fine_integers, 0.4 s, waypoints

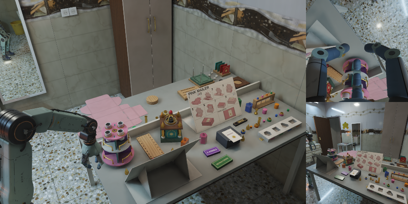R 382 1 270, -1 0 -100, 9 100 0, 36, tips 0 -26 147, 23 13 147, -22 13 147. Base. Camera -237 -787 1271, 69 47 -56, 54 -84 -4
38250,66,27025,-1470,-31305,-59,3619,0,-2621,14676,2251,1309,14654,-2249,1312,14655,0,0,0

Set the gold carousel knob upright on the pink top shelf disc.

38229,81,27043,-1470,-31308,-33,3593,0,-2644,14683,2258,1254,14691,-2256,1256,14693,-5245,-5133,-891
